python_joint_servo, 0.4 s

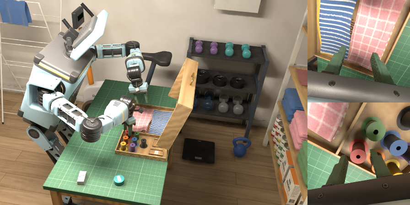R joints 105 34 -91 109 81 -86 31, 453 -120 62, 0 2 -100, 71 -71 -1, 45. L joints 117 25 -90 106 -102 89 -9, 501 71 155, 25 1 -97, -97 0 -25, 50. Torso joints 427. Base. Camera 796 -1520 1280, -11 81 -57, 98 17 4
right.servo_j([1.832, 0.593, -1.583, 1.905, 1.408, -1.500, 0.533])
right.gripper.move(0.045)
left.servo_j([2.038, 0.445, -1.571, 1.856, -1.781, 1.547, -0.154])
left.gripper.move(0.050)
torso.move(0.427)
base.move(0.000, 0.000, 0.000)

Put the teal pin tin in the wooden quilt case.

right.servo_j([1.889, 0.597, -1.569, 1.920, 1.466, -1.529, 0.540])
right.gripper.move(0.046)
left.servo_j([2.041, 0.445, -1.569, 1.857, -1.779, 1.549, -0.154])
torso.move(0.426)
